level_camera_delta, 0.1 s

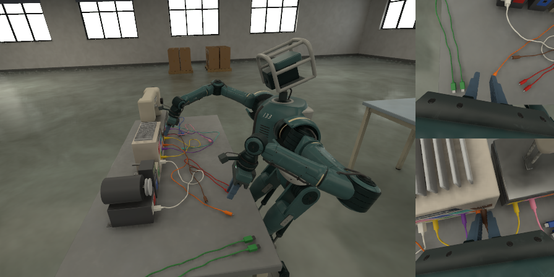R -273 548 1192, -46 89 -4, -10 0 99, 12. L 64 513 597, -37 93 1, 6 1 100, 23. Base. Camera 672, -1 45 90, 100 3 0

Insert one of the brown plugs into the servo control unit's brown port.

R492500500500500501488 L499500500500500500500 B500500500
